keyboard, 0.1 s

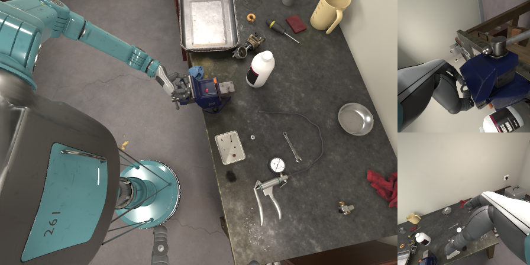R 8 290 -70, 22 61 76, 92 13 -37, 96, tips 15 -12 123, 21 106 124, 4 106 125. L -35 792 403, 92 35 18, -19 0 98, 10, tips 18 -29 107, 18 -63 109, 6 -45 63. Camera 939, 0 97 26, 100 0 0

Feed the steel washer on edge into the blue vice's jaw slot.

L> x10 thumb 0 0 1 index 0 -2 0
